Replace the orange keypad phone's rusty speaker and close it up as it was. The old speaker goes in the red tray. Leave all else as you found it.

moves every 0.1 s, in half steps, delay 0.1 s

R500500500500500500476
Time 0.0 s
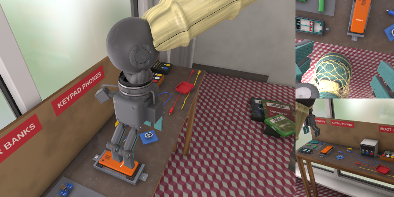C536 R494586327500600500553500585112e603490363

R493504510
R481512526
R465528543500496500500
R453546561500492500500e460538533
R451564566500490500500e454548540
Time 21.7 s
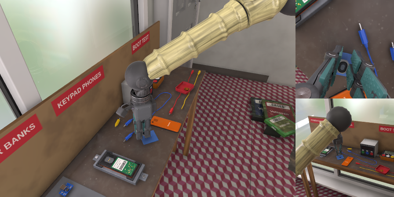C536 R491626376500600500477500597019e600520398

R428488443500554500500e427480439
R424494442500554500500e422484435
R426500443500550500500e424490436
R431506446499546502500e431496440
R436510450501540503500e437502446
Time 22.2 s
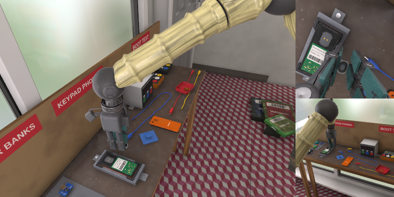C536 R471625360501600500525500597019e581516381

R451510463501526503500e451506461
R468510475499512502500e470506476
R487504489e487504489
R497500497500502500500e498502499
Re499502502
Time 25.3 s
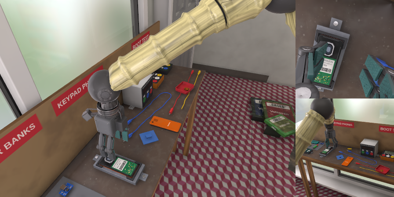C536 R472625361500600500542500591074e580513377

R575498555e569490539
R575500555
R576502558
R576504558
R575504555e573502536
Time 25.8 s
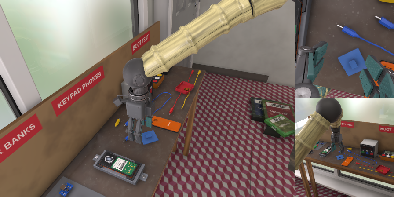C536 R493625377499600500542500591074e600510388

R575506555
R571510554
R564510548
R548508534e546510521
R533508523e531510516
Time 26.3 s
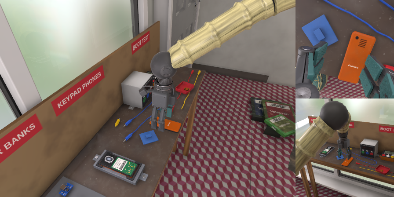C536 R513627392499600500542500591074e619511396

R515506513e513504506
hold
hold
hold
R493510502500500500490
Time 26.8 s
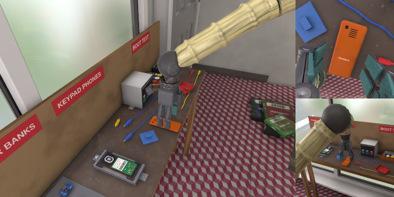C536 R517628395500600500542500591074e623512398

R488518505
R490524505
R495522503
R500520500
R501516498
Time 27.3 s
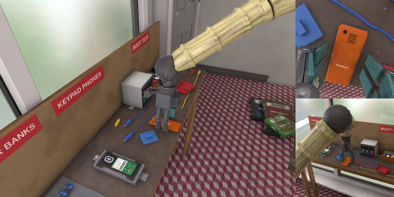C536 R515633397500600500542500591074e619514399

hold
hold
R500498500500498500480
hold
hold
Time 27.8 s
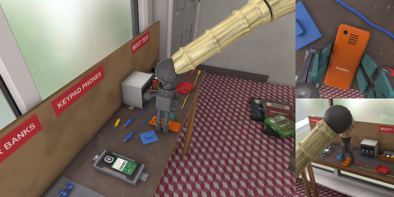C536 R515635396500600500541500591053e619514399

hold
hold
hold
R498486499
R497470497
R487458483
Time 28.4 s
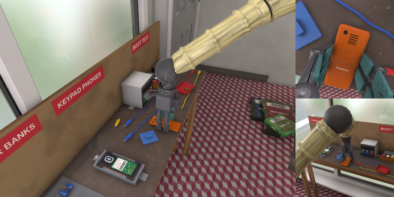C536 R515634397500600500541500591052e619514399

R473458466e487486483
R454468446e462486475
R440480430e441486468
R434488424e432488463
R432492424e430492463
